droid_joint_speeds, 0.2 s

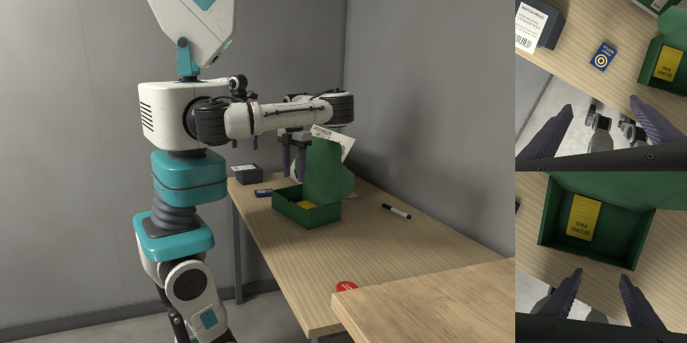R joints 94 19 -93 101 93 -87 71, 417 -32 964, 1 0 -100, 17 -99 0, 63. L joints 103 66 -90 129 -81 93 -90, 359 255 1027, 7 -2 -100, 45 -89 5, 97. Torso joints 392. Base. Camera -235 -1009 1342, 44 85 -29, 89 -46 -2

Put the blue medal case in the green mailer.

[0.24, 0.70, 0.15, 0.76, 0.24, -0.18, -0.56, 0.72, -0.50, 0.01, -0.23, -0.20, -0.66, -0.50, -1.21, 0.24, -0.008, 0.000, 0.000, 0.00]
